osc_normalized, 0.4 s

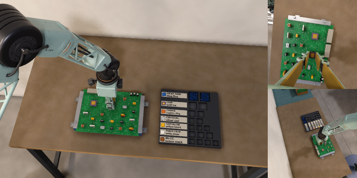R 572 -471 922, 0 0 -100, 100 -1 0, 29. Base. Camera -81 -637 2223, 49 4 -87, 7 -100 -1

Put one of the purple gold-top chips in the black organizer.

[0.007, -0.138, 0.164, 0.000, 0.000, 0.000, 1.00, 0.000, 0.000, 0.000]
